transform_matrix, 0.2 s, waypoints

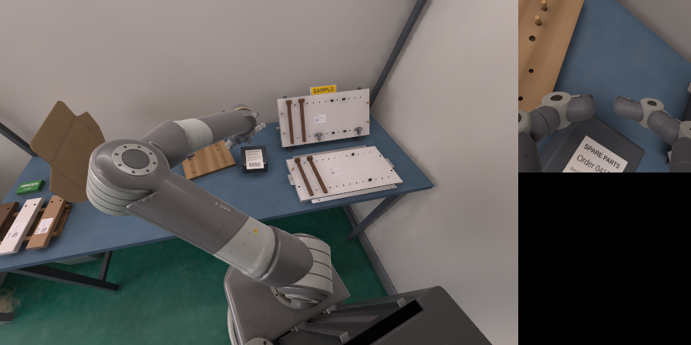R 673 -56 121, 58 -13 -80, 25 -91 33, 17, tips 0 -21 157, 30 125 157, 0 19 160, -30 125 157. Base. Head -23 53. Camera 9 128 747, 56 -24 -79, -39 -92 0
matrix: 0.777 0.248 0.579 0.673 0.390 -0.911 -0.135 -0.056 0.494 0.331 -0.804 0.121; gripper: 0.017; thumb: 0.000 -0.021 0.157; index: 0.030 0.125 0.157; middle: 0.000 0.019 0.160; ring: -0.030 0.125 0.157
base: 0.000 0.000 0.000
head: -0.398 0.919

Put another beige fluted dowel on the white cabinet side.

matrix: 0.854 0.188 0.485 0.700 0.287 -0.948 -0.138 -0.030 0.434 0.257 -0.863 0.111; gripper: 0.016; thumb: 0.000 -0.020 0.158
head: -0.396 0.919
